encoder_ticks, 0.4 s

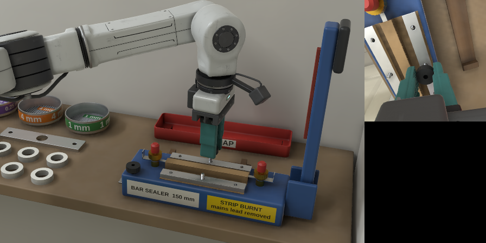R joints 7 78 74 64 -72 -99 -142, 784 -395 93, 0 0 -100, 96 -28 0, 24. Torso joints 305. Camera -92 -416 618, 88 8 -48, 10 -99 3
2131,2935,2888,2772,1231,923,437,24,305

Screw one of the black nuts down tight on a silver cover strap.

2130,2927,2891,2770,1237,930,440,0,305
